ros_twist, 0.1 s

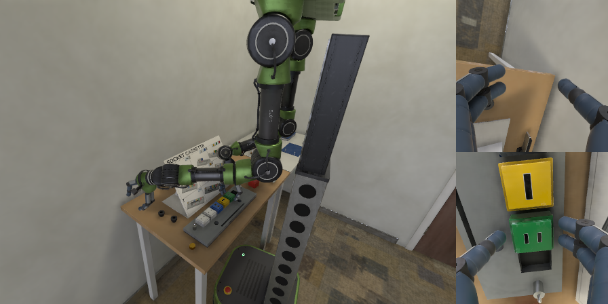R 239 4 849, 6 4 -100, 98 -20 5, 62, tips 0 -40 145, 12 39 146, -12 39 147. L 520 355 962, 48 14 -87, 87 -1 48, 62, tips 0 40 145, 12 -39 146, -12 -39 147. Base. Camera -80 851 1568, 34 -82 -46, -91 -41 6

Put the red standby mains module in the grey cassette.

right_twist: {linear: {x: -0.002, y: -0.003, z: 0.150}, angular: {x: 0.13, y: 0.01, z: -0.17}}
right_gripper: {position: 0.062}
right_thumb: {thumb_x: 0.000, thumb_y: -0.015, thumb_z: -0.003}
right_index: {index_x: 0.000, index_y: 0.000, index_z: 0.000}
right_middle: {middle_x: 0.000, middle_y: 0.000, middle_z: 0.000}
left_twist: {linear: {x: 0.000, y: 0.000, z: 0.000}, angular: {x: 0.00, y: 0.00, z: 0.00}}
left_gripper: {position: 0.062}
left_thumb: {thumb_x: 0.000, thumb_y: 0.000, thumb_z: 0.000}
left_index: {index_x: 0.000, index_y: 0.000, index_z: 0.000}
left_middle: {middle_x: 0.000, middle_y: 0.000, middle_z: 0.000}
cmd_vel: {linear: {x: 0.000, y: 0.000}, angular: {z: 0.00}}
